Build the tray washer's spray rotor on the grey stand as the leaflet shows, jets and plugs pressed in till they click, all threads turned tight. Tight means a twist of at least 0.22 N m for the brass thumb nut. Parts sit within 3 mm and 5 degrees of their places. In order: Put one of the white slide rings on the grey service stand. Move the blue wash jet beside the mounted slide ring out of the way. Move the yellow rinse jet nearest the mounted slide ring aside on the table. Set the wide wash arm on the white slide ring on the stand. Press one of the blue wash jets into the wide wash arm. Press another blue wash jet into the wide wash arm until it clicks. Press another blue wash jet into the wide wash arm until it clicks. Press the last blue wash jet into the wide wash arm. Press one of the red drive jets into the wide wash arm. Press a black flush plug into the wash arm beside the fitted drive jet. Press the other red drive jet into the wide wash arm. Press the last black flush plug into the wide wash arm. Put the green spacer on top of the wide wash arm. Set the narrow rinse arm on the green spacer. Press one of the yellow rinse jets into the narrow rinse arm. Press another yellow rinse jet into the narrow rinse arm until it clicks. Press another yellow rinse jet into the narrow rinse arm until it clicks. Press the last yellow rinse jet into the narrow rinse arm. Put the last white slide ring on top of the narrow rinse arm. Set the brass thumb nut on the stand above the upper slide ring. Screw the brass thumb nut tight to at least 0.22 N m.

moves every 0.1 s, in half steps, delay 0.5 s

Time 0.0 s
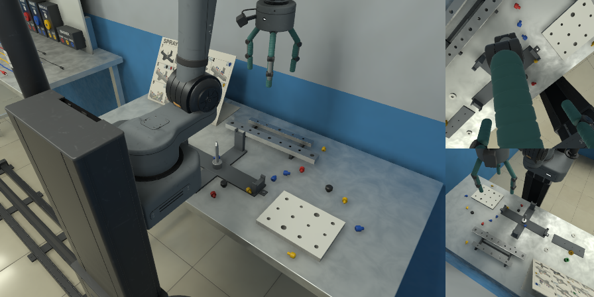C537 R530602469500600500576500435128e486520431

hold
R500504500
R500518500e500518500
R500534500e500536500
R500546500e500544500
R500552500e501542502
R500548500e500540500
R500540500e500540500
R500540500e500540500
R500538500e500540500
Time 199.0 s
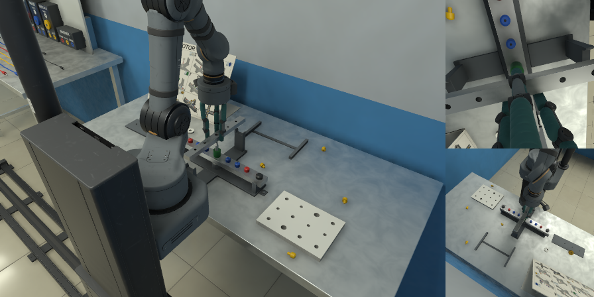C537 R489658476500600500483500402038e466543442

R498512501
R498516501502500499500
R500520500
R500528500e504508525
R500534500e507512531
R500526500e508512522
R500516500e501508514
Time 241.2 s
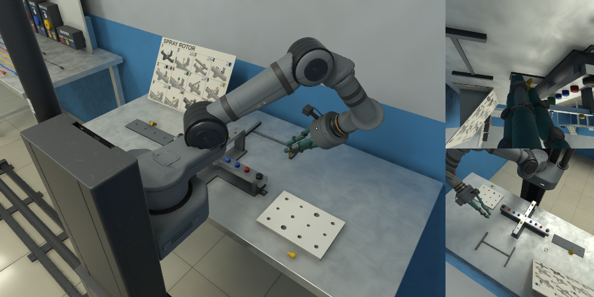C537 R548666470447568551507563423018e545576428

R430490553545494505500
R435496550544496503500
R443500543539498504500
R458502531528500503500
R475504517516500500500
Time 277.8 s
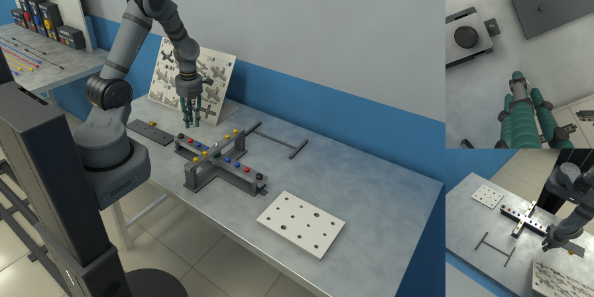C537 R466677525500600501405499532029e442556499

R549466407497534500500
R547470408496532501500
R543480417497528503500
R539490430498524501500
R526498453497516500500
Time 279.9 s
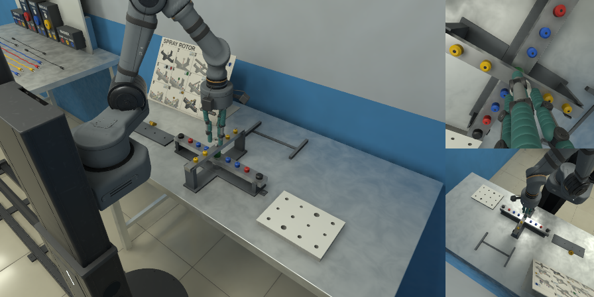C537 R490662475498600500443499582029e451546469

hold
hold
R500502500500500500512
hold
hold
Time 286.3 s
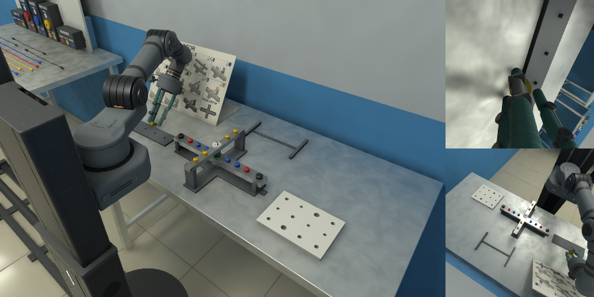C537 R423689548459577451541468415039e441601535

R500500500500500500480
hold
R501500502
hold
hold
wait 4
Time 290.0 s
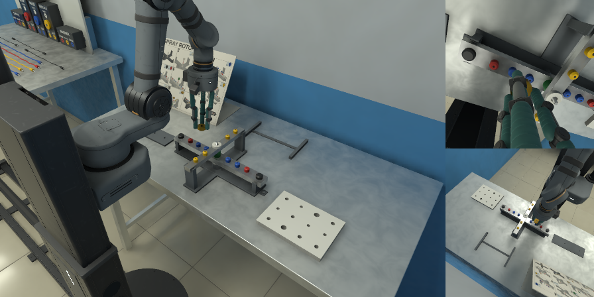C537 R479657490495599491585509551031e454543465

R501500502
hold
hold
R499502496502500499500
R501504492
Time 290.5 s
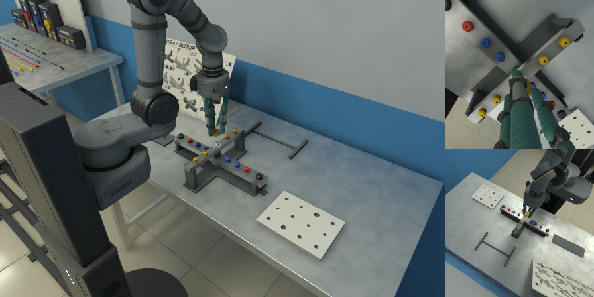C537 R489655478502600497564501577031e454542452

R502504490
R502504490502502499500
R501508492
R501510494
R502510496
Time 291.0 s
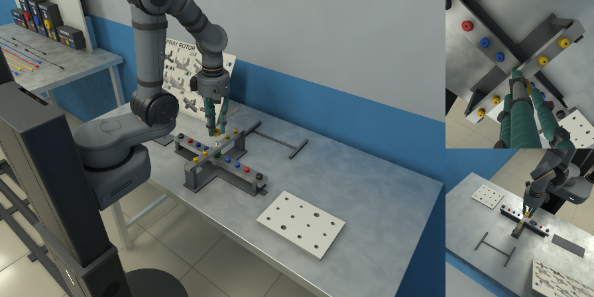C537 R490655478502600498564500577031e454542452

R500510497
R500508497
R499508498
R500506500
R501506502
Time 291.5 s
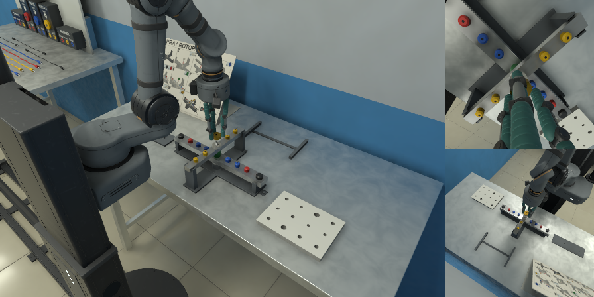C537 R490657476503600499565499576031e455542451

R500506500
R500506500
R500506500
R500506500
R500506500
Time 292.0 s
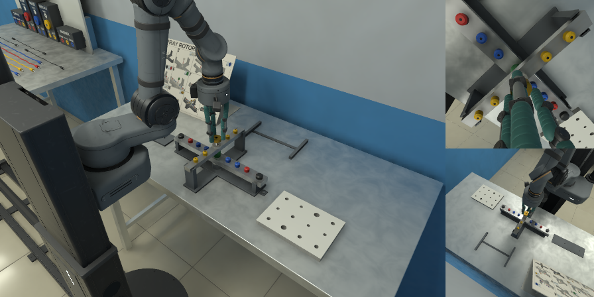C537 R490659475503600499565499576031e457542452

hold
hold
R501502502502544499500e504500499
R501502502503588500500
R503504500504604499500e504502499
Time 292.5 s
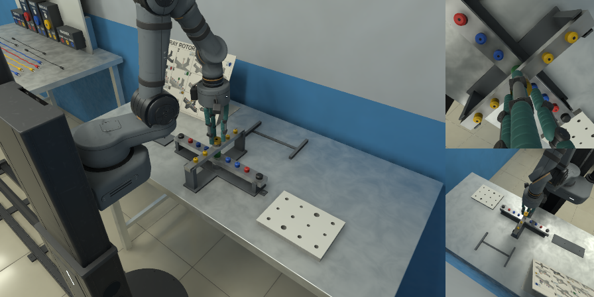C537 R490661475503600499565499576031e458542453

R501504502503604497500e503502495
R502502499503604497500
R500502500504606499500e500500497
R500502500503606497500e503500495
R500502500505606496500
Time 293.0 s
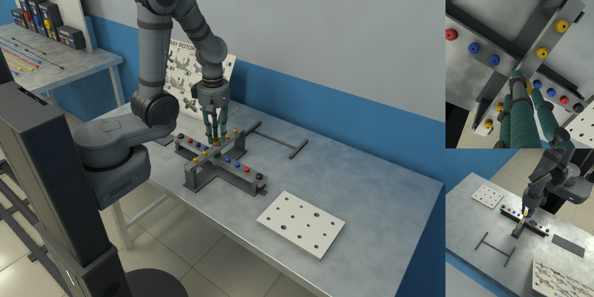C537 R490661475502600498586499552031e458542454

R500504500505606496500e500500497
R500504500503604497500
R500504500504604499500e503500497
R500504500504606499500
R500504500504606499500e503500497
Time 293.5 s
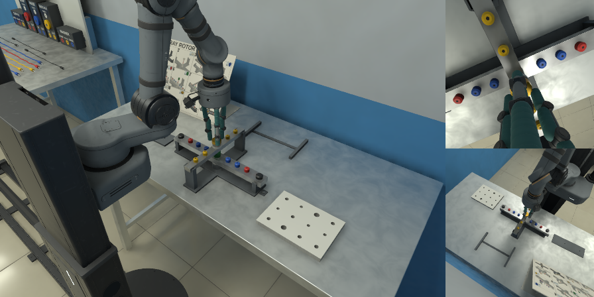C537 R490661475502600498590497456031e459542453

R500504500503606497500e503500495
R500504500503604497500
R500504500503606497500e500500500
R498504501503606497500
R498504501505606496500e500500497
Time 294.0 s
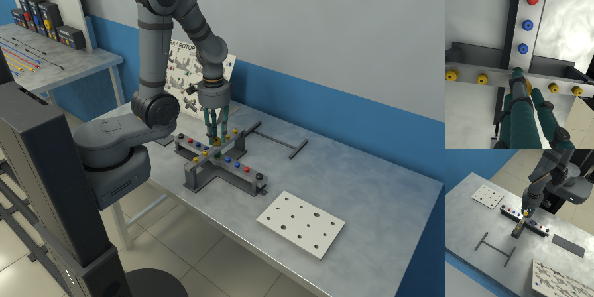C537 R490661475502600498513498401031e459542454

R498504501503604497500
R501504502503604497500e503500497
R500504503503606497500
R500504503503606497500e500500497
R500504503503606497500
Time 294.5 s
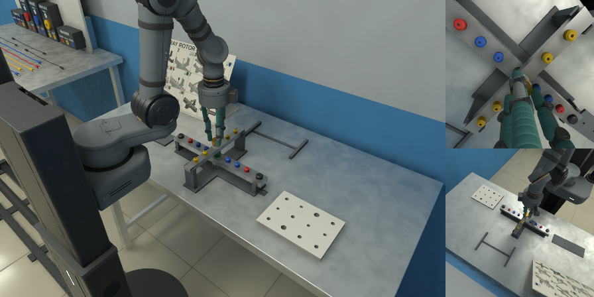C537 R490661475502600498424500436031e459542454

R501504502503598497511e502500499
R501504502503560497500
hold
R498502501500504500500
R498500501500494500500
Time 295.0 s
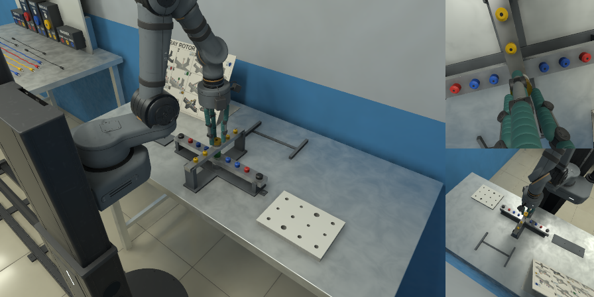C537 R490661475502600498404503529031e459543453

R500500500498454501500
R500500500498414501500
R502500499498396501500
R499500498498392501500
R499500498497392503500
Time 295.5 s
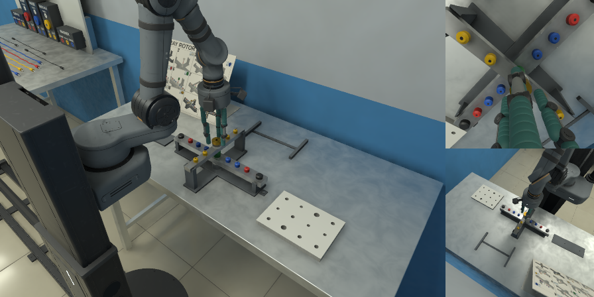C537 R490662475503600499428503569042e459543453

R500500500497394503500e516502485
R501500502498394501500e521504475
R500502500498394501500e520506471
R499502498498394501500
R497500500498394504500
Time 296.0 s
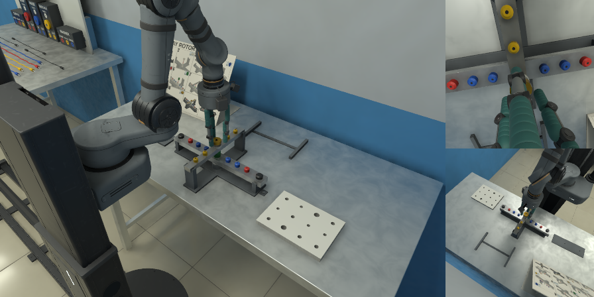C537 R490662475503600499400503492042e461543450

R500500503497394503500
R501502502498392501500
R500500500498392501500
R499500498497394503500
R500500500497394503500
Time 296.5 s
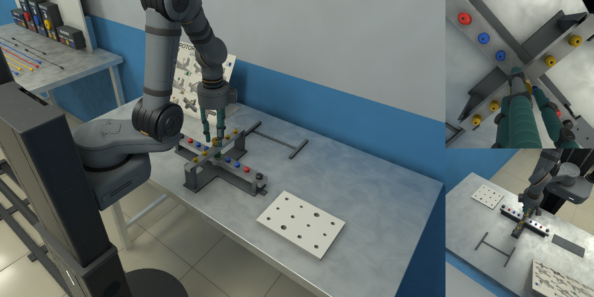C537 R490662475503600498446500416042e465544446

R501502502497392503500
R500502500497392503500
R500500500498394501500
R500500500498394501500
R500500500497392503500
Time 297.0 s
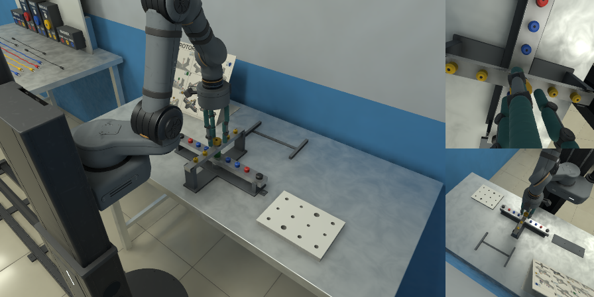C537 R490662475503600499543497410042e465544444

R500500500497392503500
R500502500498394501500
R500502500497394500500
R500500500496394501500
R500500500497392503500
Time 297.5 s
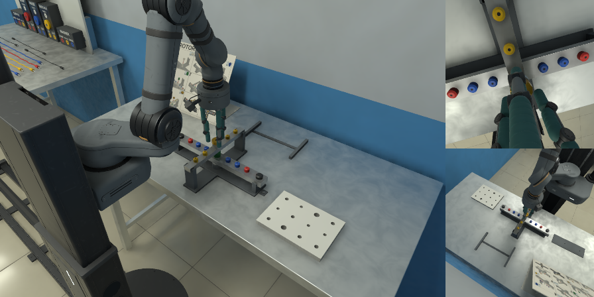C537 R490662475503600499599497489042e466545443

R500500500498392501500
R500500500498394501500
R499500498497400500500
R500502500497438500500
hold
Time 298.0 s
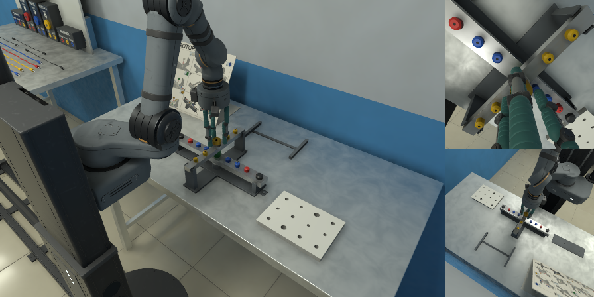C537 R490663475503600499553500585042e466546443

R500500500500498500500
R500500500500500500478
hold
hold
hold
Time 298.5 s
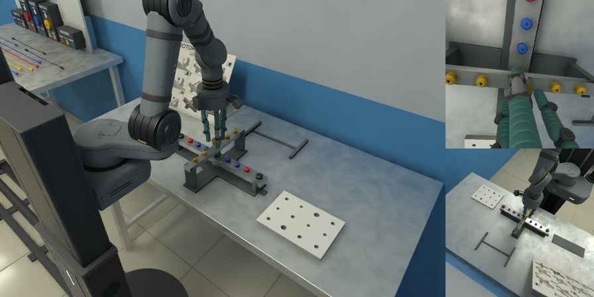C537 R490663475503600499478502597042e466546443

hold
hold
hold
hold
hold
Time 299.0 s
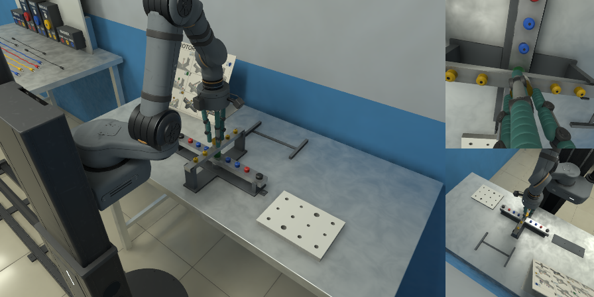C537 R490663475503600498477502597032e466546443

hold
R498498501503546500500
R498498501503592500500e501502494
R498500501504608499500
R498498501504610499500
R498498501503610497500
R500498503503608497500
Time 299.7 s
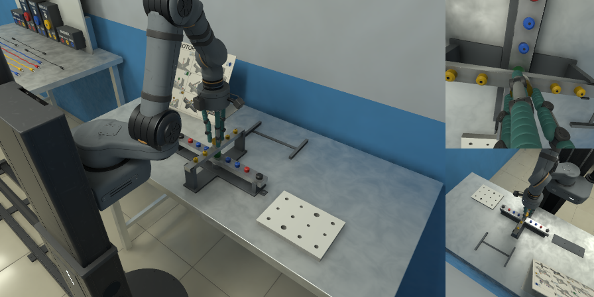C537 R490663475503600499481502598031e466546443

R500498503503608497500
R500498503505610496500
R500498503505610496500
R501498502505608496500
R501498502503608497500
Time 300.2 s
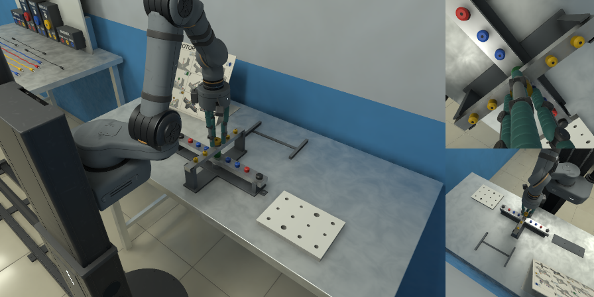C537 R490663475502600498567500574031e466546443

R501498502505608496500
R501498502505610496500e498498494
R500498500505610496500
R500498500505608496500
R500498500503608497500
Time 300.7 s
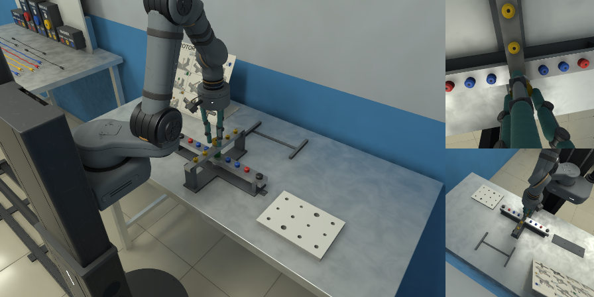C537 R490663475502600498598497481031e466545444

R500498500503610497500
R500498500505610496500
R500498500505608496500
R500498500502608496500e499500496
R500498500502608496500
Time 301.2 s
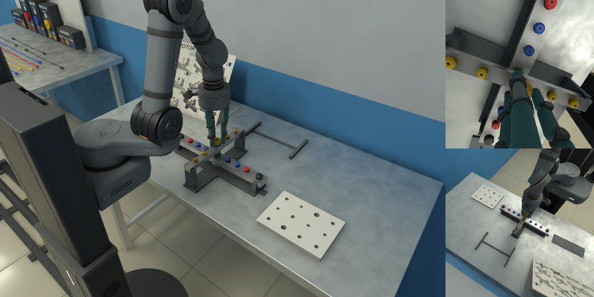C537 R490663475502600498533498406031e466545445

R500498500503608497500
R500498500503610497500e497500497
R500498500503610497500
R500498500503610497500
R500498500503602497511
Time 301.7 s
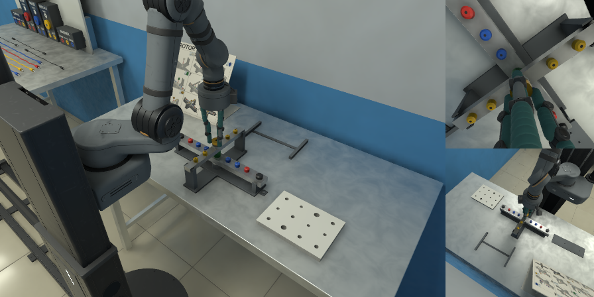C537 R490663475502600499429501430031e466544446

R498500501502562499500
R498500501502522499500
hold
R502500499500492500500
R499500498498454501500
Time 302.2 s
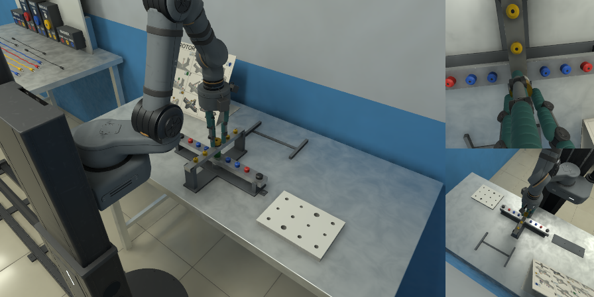C537 R490663475502600498401503516031e466544446

R499500498498414501500
R500498500498396501500
R501498502498394501500
R500500500498392501500
R500502500497392503500
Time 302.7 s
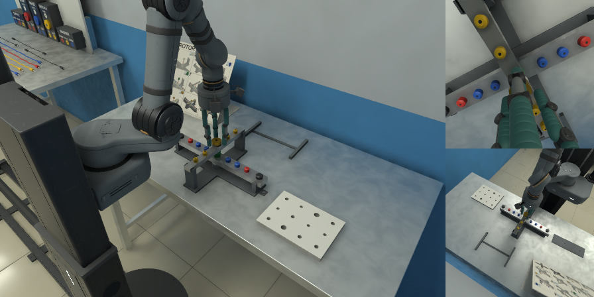C537 R490663475503600499407503537042e465544447

R500500500496392501500
R500500500498394501500
R500500500498394501500
R499500498498392501500
R500500500497392503500e504506489
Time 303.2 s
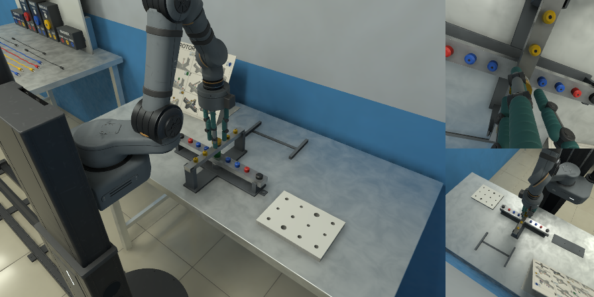C537 R490663475503600499418502443042e466545445

R500500500497394503500
R500500497498394501500
R500500500498392501500
R498500501497392503500
R500500500496394501500
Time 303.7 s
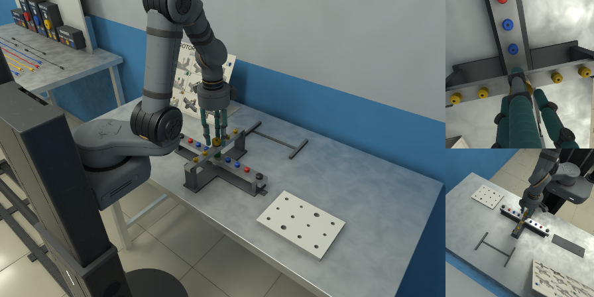C537 R490663475503600499495499400042e466545444

R500500500497394500500
R500500500498394501500
R500500500497394503500
R500500500497392503500
R501500502496392501500
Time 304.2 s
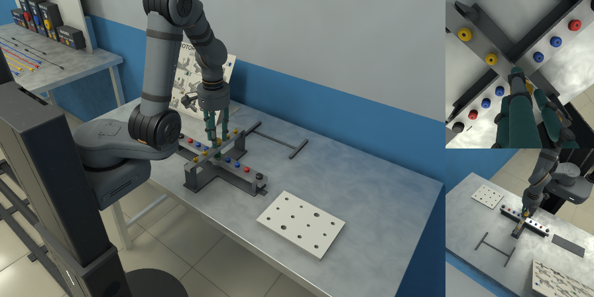C537 R490663475503600499583497444042e466546443

R500500500497394500500
R500500500498394501500
R500500500497392503500
R500500500496392501500
R500500500497394500500
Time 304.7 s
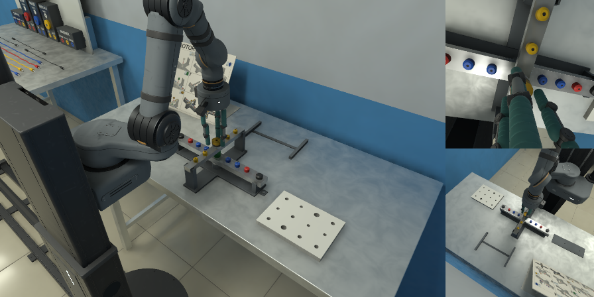C537 R490663475502600499587498550042e467546443

R500500500498394501500
R500500500497400503500
R500500500498438501500
R501500502500478500500
hold
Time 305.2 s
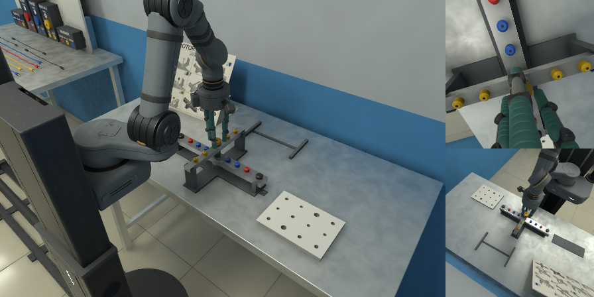C537 R490663475503600499513501599042e467546443

R500500500500500500478
hold
hold
hold
hold
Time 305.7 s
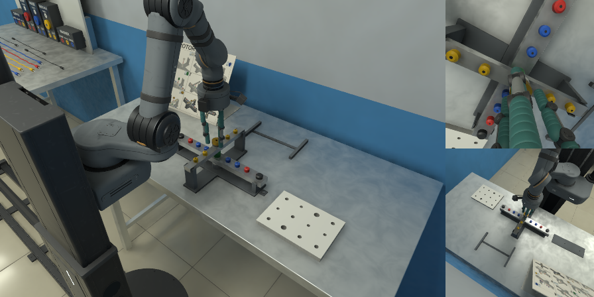C537 R490663475503600499447502585042e467546442

hold
hold
hold
hold
hold
